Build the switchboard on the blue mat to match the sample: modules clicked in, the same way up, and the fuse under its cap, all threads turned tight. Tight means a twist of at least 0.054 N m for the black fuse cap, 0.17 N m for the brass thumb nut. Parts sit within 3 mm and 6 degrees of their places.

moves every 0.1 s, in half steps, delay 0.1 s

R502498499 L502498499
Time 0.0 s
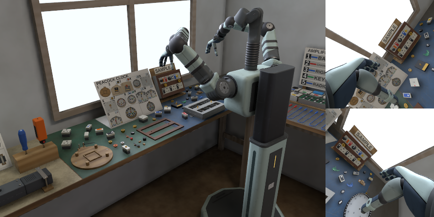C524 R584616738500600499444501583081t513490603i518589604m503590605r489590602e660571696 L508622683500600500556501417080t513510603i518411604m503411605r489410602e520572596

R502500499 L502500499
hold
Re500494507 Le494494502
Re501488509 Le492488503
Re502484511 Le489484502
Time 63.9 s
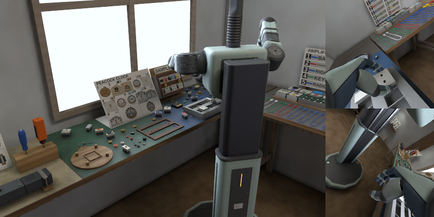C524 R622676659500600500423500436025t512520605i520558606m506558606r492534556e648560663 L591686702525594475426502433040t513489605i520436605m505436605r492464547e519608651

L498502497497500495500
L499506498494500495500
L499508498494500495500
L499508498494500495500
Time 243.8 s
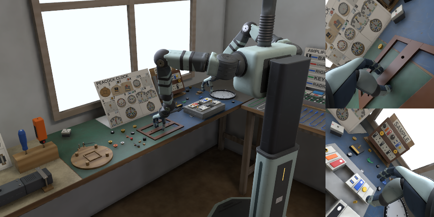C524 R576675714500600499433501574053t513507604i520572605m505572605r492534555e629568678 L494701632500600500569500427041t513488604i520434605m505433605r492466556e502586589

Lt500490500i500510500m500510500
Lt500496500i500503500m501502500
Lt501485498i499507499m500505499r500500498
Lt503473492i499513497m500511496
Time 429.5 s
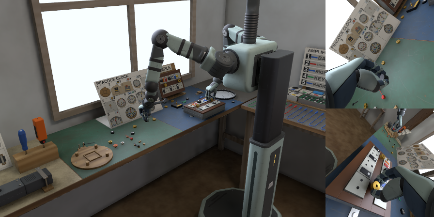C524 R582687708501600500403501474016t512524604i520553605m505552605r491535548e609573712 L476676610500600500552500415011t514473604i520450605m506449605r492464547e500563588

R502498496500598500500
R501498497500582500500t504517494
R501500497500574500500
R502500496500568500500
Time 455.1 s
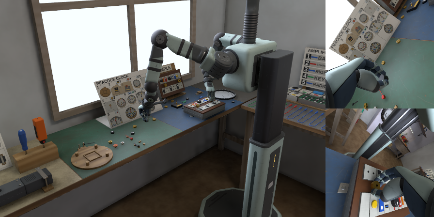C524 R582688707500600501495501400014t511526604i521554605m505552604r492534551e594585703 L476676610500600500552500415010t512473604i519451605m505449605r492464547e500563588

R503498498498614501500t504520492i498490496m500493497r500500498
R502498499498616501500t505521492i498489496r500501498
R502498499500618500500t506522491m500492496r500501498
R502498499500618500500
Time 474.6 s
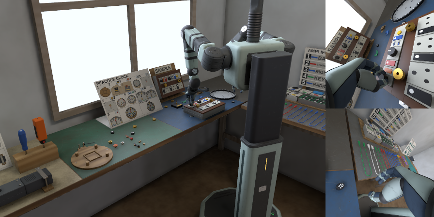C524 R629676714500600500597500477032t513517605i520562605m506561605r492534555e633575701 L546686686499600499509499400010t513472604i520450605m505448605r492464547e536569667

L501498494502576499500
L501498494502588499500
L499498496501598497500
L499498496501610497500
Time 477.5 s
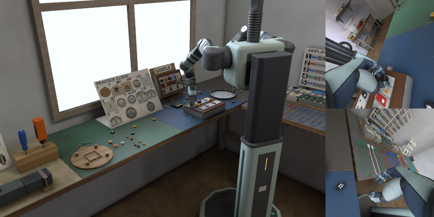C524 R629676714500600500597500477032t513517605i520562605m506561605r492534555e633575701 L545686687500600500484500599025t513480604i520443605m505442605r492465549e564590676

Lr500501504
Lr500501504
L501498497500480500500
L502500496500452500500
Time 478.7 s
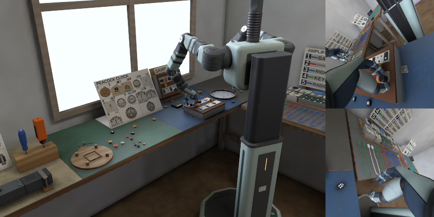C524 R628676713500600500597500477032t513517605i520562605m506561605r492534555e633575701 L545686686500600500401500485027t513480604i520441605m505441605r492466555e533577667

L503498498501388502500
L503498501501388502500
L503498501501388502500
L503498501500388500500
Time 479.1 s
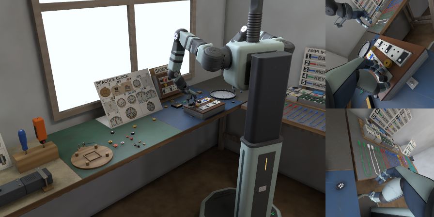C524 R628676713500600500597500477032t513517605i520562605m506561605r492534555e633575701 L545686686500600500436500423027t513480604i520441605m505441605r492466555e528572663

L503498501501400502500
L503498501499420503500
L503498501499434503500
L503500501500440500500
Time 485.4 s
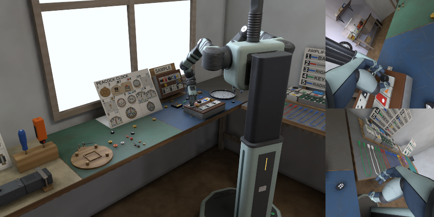C524 R629676714500600500597500477032t513517605i520562605m506561605r492534555e633575701 L545686687500600499484501599027t513480604i520441605m506440605r492466551e563589676

L499498496500464500500m500501500
L499500496500436500500r500500502
L499500496501412502500
L499498496501400502500
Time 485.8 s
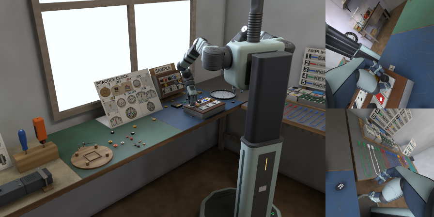C524 R629676714500600500597500477032t513517605i520562605m506561605r492534555e633575701 L545686687500600500453500588027t513481604i520441605m506441605r492466555e551587674

L501498494500394500500
L504498495502394499500
L504498495502394499500
L503498498500394500500
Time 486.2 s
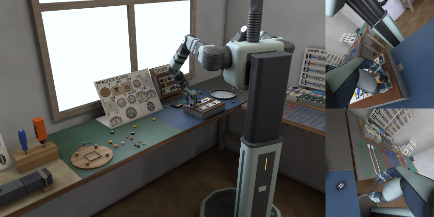C524 R628676713500600500597500477032t513517605i520562605m506561605r492534555e633575701 L545686686500600500404500529027t513481604i520441605m506441605r492466555e536580669

L503498498500394500500
L503498498500400500500
L503498498500410500500
L502498499501430502500t500497500i500502500m500502500
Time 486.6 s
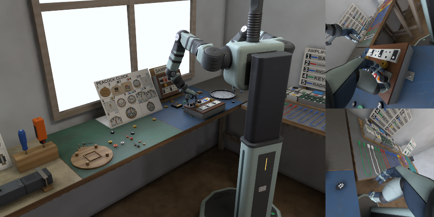C524 R628676713500600500597500477032t513517605i520562605m506561605r492534555e633575701 L545686686501600499411500455027t513481604i520441605m506441605r492466555e528574664

L502498499501464502500t500494500i500506500m500506500
Lt500495500i500504500m500504500
Lt500496500i499505500m500504500
L500498500500500500500t500496500i499505500m500499500
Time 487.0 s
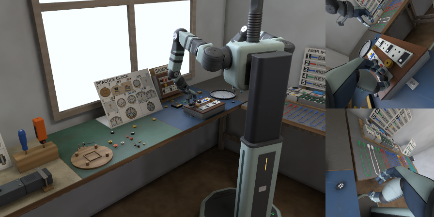C524 R629676713500600500597500477032t513517605i520562605m506561605r492534555e632575701 L545686686500600500424500435018t513476604i520445605m506445605r492466555e527573664

Lm500499500
Lt500499500i500501500m500501500
Lt500492497i500504498m499505498r500500499
Lt500491497i499505498m499506498r500500497
hold
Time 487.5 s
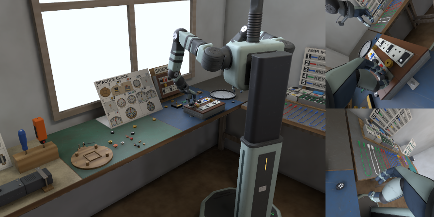C524 R629676713500600500597500477032t513517605i520562605m506561605r492534555e632575701 L545686686500600500424500435013t513472604i520448605m505446605r492466555e527573663

L502498499501510502500t500490497i499505498m500506498
L502498499500536500500t501488496i499507498m500507498r500500498
L502498499500566500500t500487496r500500498
L500498500500588500500t500486495m500507497r500500498
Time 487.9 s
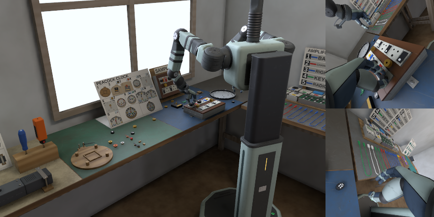C524 R628676713500600500597500477032t513517605i520562605m506561605r492534555e632575701 L545686686500600500410500456011t514472604i520450605m505447605r492466551e529574665

L500498500500602500500t500485495i499507498m500508497r500500498
L502498499500606500500t500483493i499508497m500509496r500500498
L502498499500606500500t500482493i498509497m500510496r500499498
L502498499500606500500t500481492i498510496m500511495
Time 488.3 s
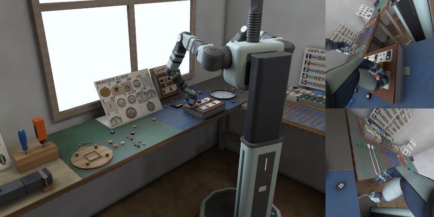C524 R628676714500600500597500477032t513517605i520562605m506561605r492534555e632575701 L545686686500600500402500521010t514471604i520450605m505447605r492466549e538581670

L502498499500606500500r500499499
L504496499500606500500
L504496499500602500500
L503496498499592498500i498508497r500499499
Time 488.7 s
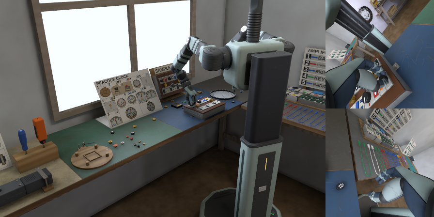C524 R628676714500600500597500477032t513517605i520562605m506561605r492534555e633575701 L545686687500600500446500584009t514471604i520451604m506447605r492465548e553587675

L503496498500570500500
L503496498500538500500
hold
Lt495481492i499510496m499509496
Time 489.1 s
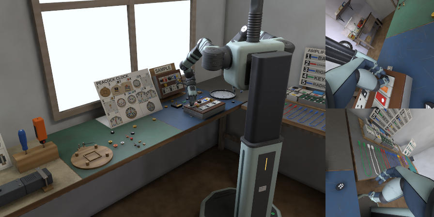C524 R629676714500600500597500477032t513517605i520562605m506561605r492534555e633575701 L545686687500600500485500599009t517471604i519450605m505448604r492464547e563589676

hold
Lt496488496i499506498m500506498
Lt500498500i499501500m501501500
Lt501501500i499499500m501500500
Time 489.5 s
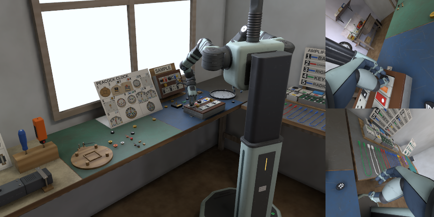C524 R629676714500600500597500477032t513517605i520562605m506561605r492534555e633575701 L545686687500600500484500599010t517472604i519450605m505448605r492464547e563589676

L501498497i500499500m501499500
Lt499500499
Lt499500500i500499500m500499500
Lt499504500i500496500m500496499
Lt497507500i500494500m500494499r500501503
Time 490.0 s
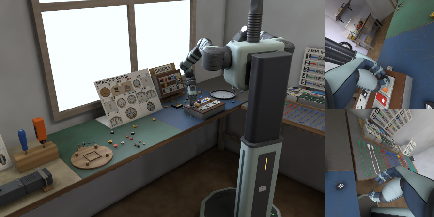C524 R629676714500600500597500477032t513517605i520562605m506561605r492534555e633575701 L545686687500600500484500599015t518474604i519447605m506445605r492464547e563589676

Lt496506500m500494500r500502505
Lm500498500r500502505
L501496497t498501500m500500501r500501505
L502492496
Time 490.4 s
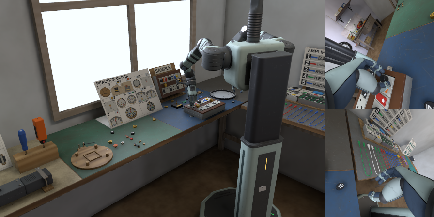C524 R629676714500600500597500477032t513517605i520562605m506561605r492534555e633575701 L545686687500600500484500599025t514480604i519442605m506441605r492467553e563589676

L502486496t499500500r500500503
L502480496
L503480493
L503484493
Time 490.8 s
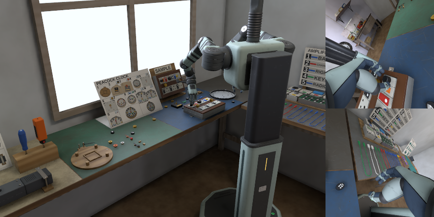C524 R629676714500600500597500477032t513517605i520562605m506561605r492534555e633575701 L545683686500600500484500599026t513480604i519442605m506441605r492467556e565586675

hold
L502496496
Lm500501500
Lt499497500i500504500m500505500
Lt499493500i500507500m500508500
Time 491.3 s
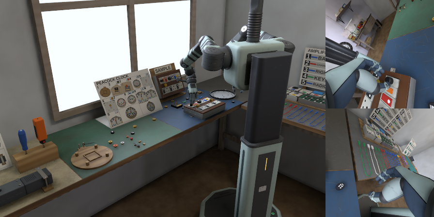C524 R629676714500600500597500477032t513517605i520562605m506561605r492534555e633575701 L545682686500600500484500599024t513479604i519443605m506442605r492467556e565586675

Lt500490501i501507501m500505500
Lt500497500i500504500m500506500
Lt500497500i500504500
Lt500498499i500503499m500501499
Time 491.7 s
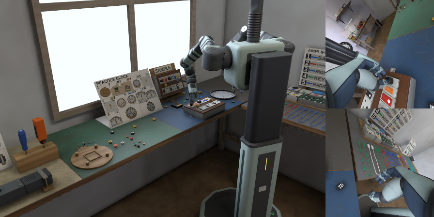C524 R629676714500600500597500477032t513517605i520562605m506561605r492534555e633575701 L545682686500600500484500599010t513472604i520450606m506450606r492467556e565586675

Lt501491497i499505498m499503498r500500499
Lt500499500i500501500m500501500r500499500
Lt500499500i500501500m500501500
Lt501493498i499504499m500504499r500500498
Lt500503501i500499500m500500501r500501500
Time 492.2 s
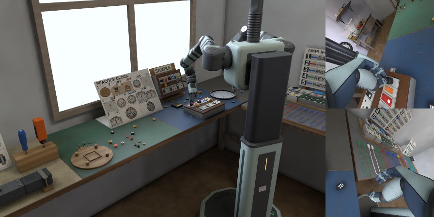C524 R629676714500600500597500477032t513517605i520562605m506561605r492534555e633575701 L545682686500600500484500599003t513469604i520453605m505452605r492466555e565586675

Lt500501500i500499500m500500501
L501502497t499504502i501497501m500498501r500500501
L501506497
L501512497
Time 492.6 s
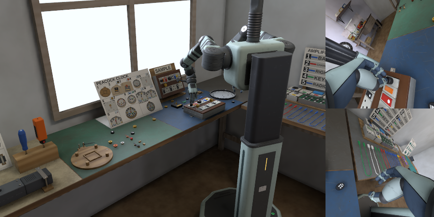C524 R629676714500600500597500477032t513517605i520562605m506561605r492534555e633575701 L545682686500600500484500599004t513469604i520452605m505452605r492467555e565586675

L501518497
L501516497
L502514496
hold
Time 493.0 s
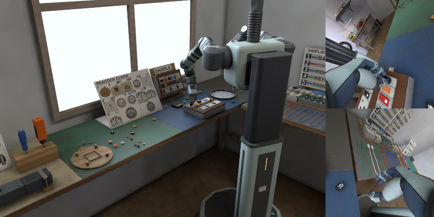C524 R629676713500600500597500477032t513517605i520562605m506561605r492534555e633575701 L545684686500600500485500599005t512469604i520452605m505451606r492466555e565588675

hold
Lm500502499
Lt500501500
L502500496
L502488496499494498500t500503500i500498500m500501499
L500470507500478500500t500507500i500495500m500497499
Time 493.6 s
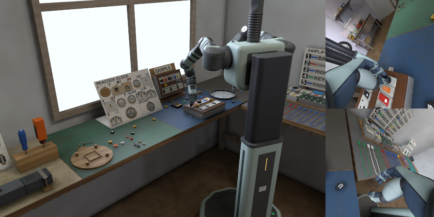C524 R629676714500600500597500477032t513517605i520562605m506561605r492534555e632575701 L545684686500600500484500599005t513469604i520452605m505451605r492466555e564587675

L498456518498458501500t500509500i500492500m500492500
L494458531500434500500t500510500i500490500m500489500
L491468540501414502500t500511500i500489500m500488500
L489476547501404502500t500511500i500488500m500488500
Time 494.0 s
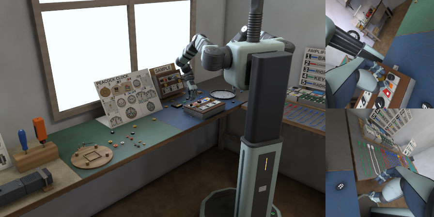C524 R629676714500600500597500477032t513517605i520562605m506561605r492534555e633575701 L544676693499600500441500581028t513481604i520441605m505441605r492466555e546581673

L492478549500400500500t500511500i500488500m500488500
L494476551502400499500t500512500i500489500m500489500
L495476549500400500500t500509500i500491500m500491500
L496476547501404502500t500506500i500495500
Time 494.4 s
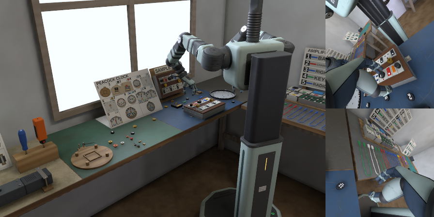C524 R628676713500600500597500477032t513517605i520562605m506561605r492534555e633575701 L542671704500600500402500520055t512494604i520427605m505427605r492466555e531577666

L498478543501412502500
L498484533502434499500
L499490520502458499500
L498496508501478502500
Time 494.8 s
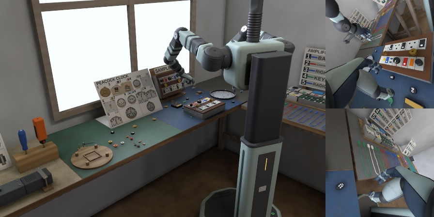C524 R629676713500600500597500477032t513517605i520562605m506561605r492534555e633575701 L541668711500600500404500473060t512497604i520425605m505424605r492466555e528570663

L501498502
L503498498500500500500
hold
hold
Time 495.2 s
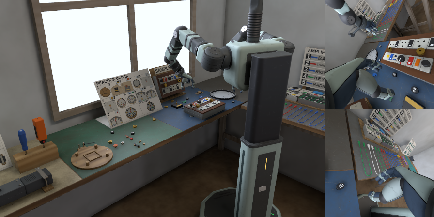C524 R629676714500600500597500477032t513517605i520562605m506561605r492534555e633575701 L541667712500600500406500467060t512497604i520425605m505424605r492466555e528570663

hold
hold
L503500498
hold
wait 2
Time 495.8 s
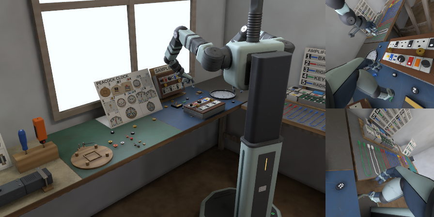C524 R628676713500600500597500477032t513517605i520562605m506561605r492534555e633575701 L541668712500600500405500467060t512497604i520425605m505424605r492466555e528570663

L504506485t500496500i500504500m500504500
L507514468t500493500i500507500m500507500
L511524442t500490500i500510500m500510500
L515534419t500489500i500510500m500511500e495492493
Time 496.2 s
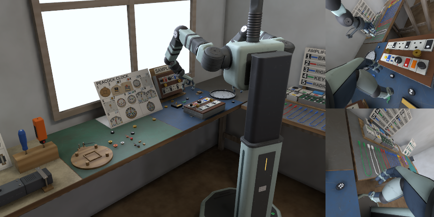C524 R628676714500600500597500477032t513517605i520562605m506561605r492534555e633575701 L542671706500600500405500467047t512491604i520431605m505431605r492466555e529568663

L517540408t500498500i500501500m500501500e494498495
L513540413t501491499i500504499m500504499r500500499
L511532434t500499500i500503500m500502500r499500500
L508522458500500500500t500497500i500505500m500504500
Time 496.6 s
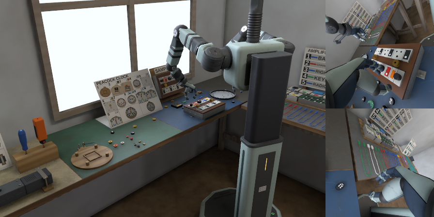C524 R628676713500600500597500477032t513517605i520562605m506561605r492534555e633575701 L545679689500600500405500468033t513483604i520437605m505437604r492466555e528569662

L505512479t500499500i500500501m500500501r500500501
Lt501489498i499504499m500504499r500500499
Lt500499500i500501500m500501500r501500500
Lt500498500i500503500m500502500
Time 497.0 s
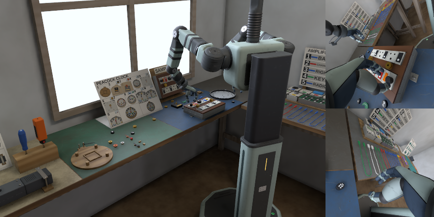C524 R628676714500600500597500477032t513517605i520562605m506561605r492534555e633575701 L545681686500600500405500468025t513478604i519441605m505440604r491466555e527569662

Lt499504501i500499501r500500501
L502502499
L502510499i500499500
L503518498
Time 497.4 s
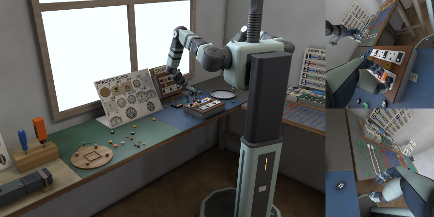C524 R628676713500600500597500477032t513517605i520562605m506561605r492534555e633575701 L545683686500600500405500468028t513481604i520440606m505440605r492466556e527570662

L502522496
L501520497
L502512499t500498500i500502500m500501500
Lt500494500i500506500m500505500
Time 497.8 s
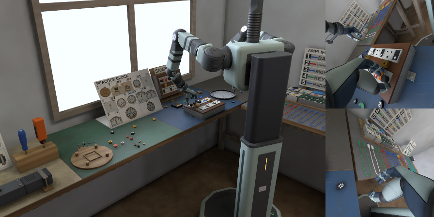C524 R628676714500600500597500477032t513517605i520562605m506561605r492534555e633575701 L545686686500600500405500468028t513481604i520440606m505440605r491466556e526574663

L503500498t500495500m500508500
L503500498t500495500i500506500m500504500
Lt500496500i500506500m500505500
Lt500496500m500504500
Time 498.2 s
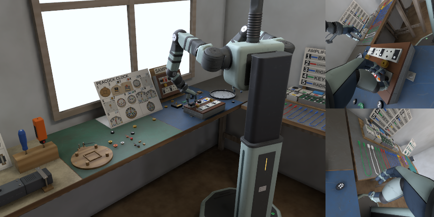C524 R629676713500600500597500477032t513517605i520562605m506561605r492534555e633575701 L545686686500600500405500468015t513475605i520448606m505446605r491466556e526575663

Lt500499500i500501500m500501500
Lt501491497i499504498m500503498r500500499
Lt502483494i499508497m499507497r500500497
Lt502478491i498510496m499510495
L502498499500504500500t502480492
L503496501500526500500t501483494m500509496r500500498
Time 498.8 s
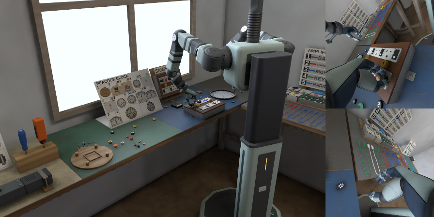C524 R628676713500600500597500477032t513517605i520562605m506561605r492534555e633575701 L545687686500600500405500468010t513472604i520450605m505448605r492466553e526575663

L503496501500550500500t500487496i499507498m500508497r500500498
L503498501500574500500r500500498
L502498499500588500500r500500498
L502496499500594500500t497486495i499508497m501506498r500500498
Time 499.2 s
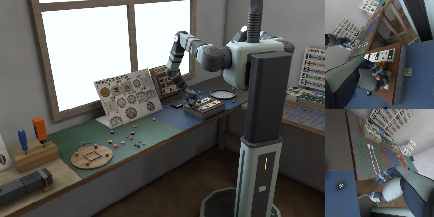C524 R628676714500600500597500477032t513517605i520562605m506561605r492534555e633575701 L545687687500600500400500509010t516472604i519450605m504449604r492466551e533579668

L502496499500594500500t495484494i499509497m501507497r500499498
L502498499500586500500t494482493i499510496m500508496r500499498
L503496501500572500500t493481492i499511496m500509495
L502496499500542500500t492482492i498510496r500499499
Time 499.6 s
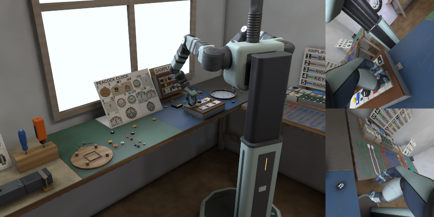C524 R628676714500600500597500477032t513517605i520562605m506561605r492534555e633575701 L545687687500600500426500568007t519470604i520451605m504450605r491465548e544584673

L502496499501516502500r500499499
L501496497t488484493
hold
hold
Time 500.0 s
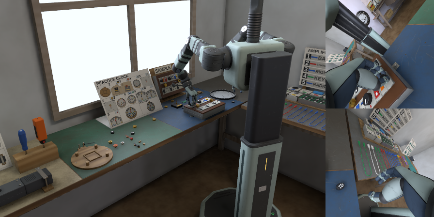C524 R629676713500600500597500477032t513517605i520562605m506561605r492534555e633575701 L545687687500600500435500576006t520469603i520451605m504450604r491464547e546584673

Lt487484493i499509497
Lt495492497i500504498m500505498
Lt502500500i500499500m500501500
Lt502501500i500498501m499501500
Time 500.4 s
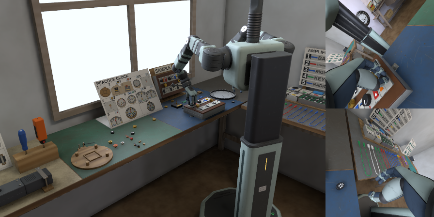C524 R628676713500600500597500477032t513517605i520562605m506561605r492534555e633575701 L545687686500600500435500576006t518469604i520453604m505448605r491464547e546584673

L504496499500500500500t501501500i499498501m500500499
Lt499501500i500498500m500500499
Lt499501500
Lt498505500i500494500m500496500
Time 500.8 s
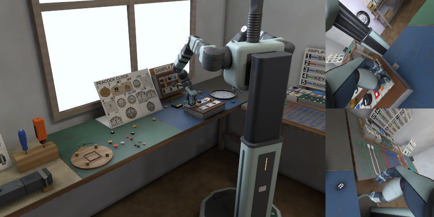C524 R628676714500600500597500477032t513517605i520562605m506561605r492534555e633575701 L545686687500600500435500576011t521472604i520449605m505447605r491464547e546584673

Lt495509500i500491500m500493500r500501504
Lt493509500i500493500
Lt495505501i500497500m500498501r500501505
L501496497r500501504
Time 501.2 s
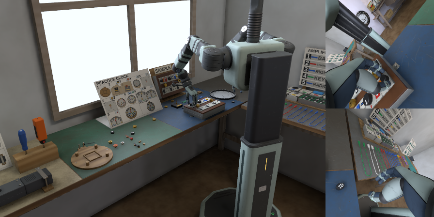C524 R629676714500600500597500477032t513517605i520562605m506561605r492534555e633575701 L545686687500600500435500576027t514480604i520441605m505440605r492465551e546584673

L501490497t499499500r500501504
L502484499t499499500
L503482498
L503482498
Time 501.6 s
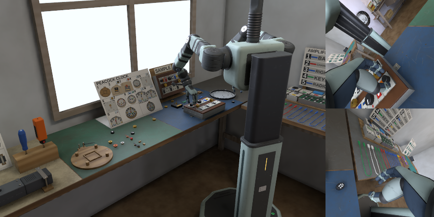C524 R629676714500600500597500477032t513517605i520562605m506561605r492534555e633575701 L545684687500600500435500576026t513480604i520441605m505441605r492466555e547582673

L502486496
L502492496
hold
hold
